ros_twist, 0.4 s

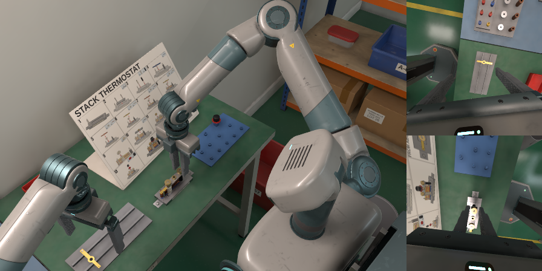R 498 -39 71, -1 0 -100, -99 -12 1, 28. L 425 298 171, 0 0 -100, 90 43 0, 128. Base. Camera -79 407 1026, 49 -46 -74, -69 -72 -1

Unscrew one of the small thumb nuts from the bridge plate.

right_twist: {linear: {x: 0.000, y: 0.000, z: -0.001}, angular: {x: 0.00, y: 0.00, z: 1.61}}
right_gripper: {position: 0.010}
left_twist: {linear: {x: 0.000, y: 0.000, z: 0.000}, angular: {x: 0.00, y: 0.00, z: 0.00}}
left_gripper: {position: 0.128}
cmd_vel: {linear: {x: 0.000, y: 0.000}, angular: {z: 0.000}}
